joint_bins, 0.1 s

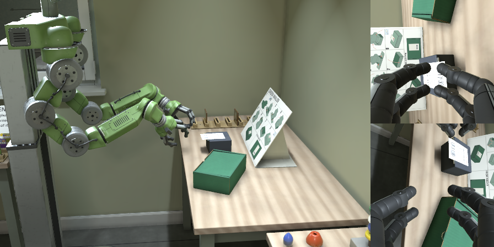R joints -15 -38 65 85 41 -83 32, 513 -4 934, 56 45 -70, 79 -3 61, 44, tips 18 -30 146, 18 30 147, -18 30 146, -18 -30 147. L joints 12 -22 50 81 61 -79 -14, 600 162 931, 71 -44 -55, -55 15 -82, 7, tips 18 14 144, 18 -10 143, -18 -10 143, -18 11 143. Torso joints 708. Base. Camera 265 -1640 1599, 16 93 -34, 98 -17 -2

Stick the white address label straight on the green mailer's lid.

128 128 128 128 128 128 128 90 128 128 128 128 128 128 128 128 128 128 128 128 120 123 124 133 105 152 134 45 128 128 128 128 128 128 128 128 128 128 128 128 128 128 128 128
